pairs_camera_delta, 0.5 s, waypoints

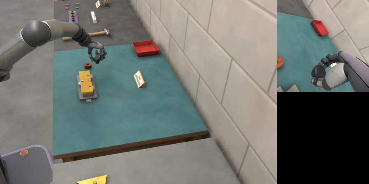R -206 -167 1427, -1 80 60, 91 -25 34, 31, tips 13 17 104, 21 60 105, 5 61 105, -8 35 47. Base. Camera 830, 1 -80 -60

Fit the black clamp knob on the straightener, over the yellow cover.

position x=-27 y=+68 z=-78 rotation rx=+0.2 ry=-9.0 rz=-6.3 grip=-15 thumb thumb_x=+2 thumb_y=+22 thumb_z=-6 index index_x=-2 index_y=-12 index_z=-3 middle middle_x=+0 middle_y=-11 middle_z=-4 ring ring_x=+0 ring_y=+0 ring_z=+1 | base forward=+0 left=+0 turn_left=+0.0
